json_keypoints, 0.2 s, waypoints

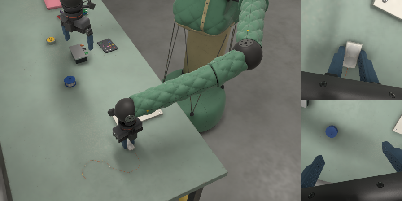R 843 -243 1089, 0 0 -100, 0 100 0, 110. L 1001 90 812, 0 0 -100, -92 40 0, 26. Camera 1602 509 1876, -59 -32 -74, -50 87 3
{"right": {"points": [843.5, -243.4, 1208.6, 843.3, -308.4, 1088.7, 843.3, -178.4, 1088.6]}, "left": {"points": [1001.0, 89.9, 932.1, 979.9, 99.7, 812.1, 1022.1, 81.1, 812.0]}}

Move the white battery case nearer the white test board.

{"right": {"points": [843.7, -243.4, 1208.1, 843.6, -308.5, 1088.1, 843.6, -178.5, 1088.0]}, "left": {"points": [1003.1, 108.6, 946.7, 985.3, 118.4, 826.7, 1021.0, 98.6, 826.7]}}
